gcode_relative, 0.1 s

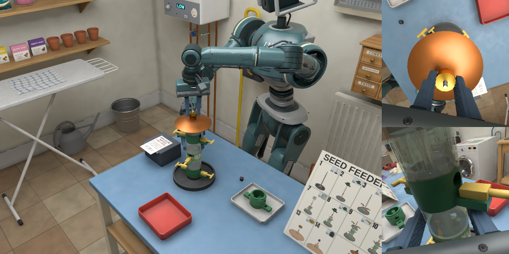R 548 270 1047, 25 95 -17, 97 -26 0, 57. L 547 269 1193, 0 0 -100, 97 -24 0, 27. Base. Camera 911 1218 1788, -29 -79 -54, -93 36 -2

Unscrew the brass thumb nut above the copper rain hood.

T1 G91 G1 X0.0 Y0.0 Z0.0 A0.0 B0.0 C0.0 S48.7
T2 G91 G1 X0.0 Y0.0 Z0.0 A-0.1 B-0.1 C12.8 S18.2
